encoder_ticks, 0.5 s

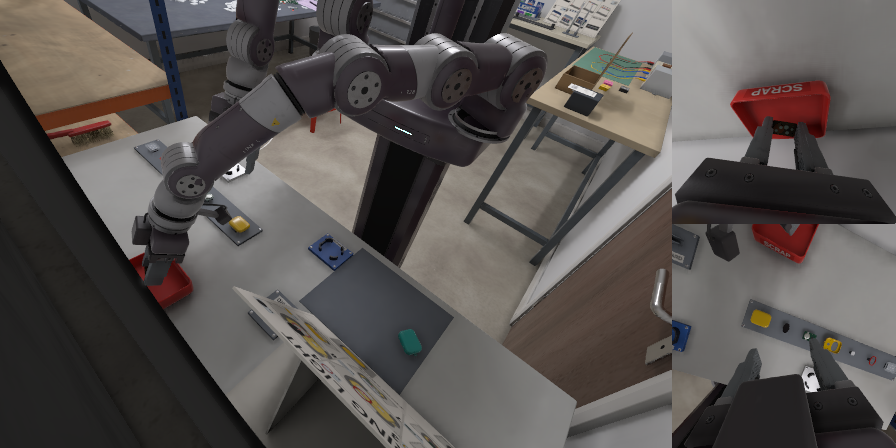R joints -3 8 44 110 2 0 -28, 418 -168 989, 31 2 -95, 47 -87 14, 70. L joints -26 88 -11 47 0 30 0, 650 -103 897, 37 -18 -91, 44 90 0, 32. Torso joints 797. Base. Camera 752 311 1414, -60 -36 -72, -63 77 14
2009,2140,2547,3297,2071,2049,1727,70,1748,3050,1926,2588,2044,2394,2053,32,797,0,0,2048

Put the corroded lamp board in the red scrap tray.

2010,2126,2568,3283,2080,2056,1718,70,1745,3123,1921,2501,2045,2417,2051,42,797,0,0,2048
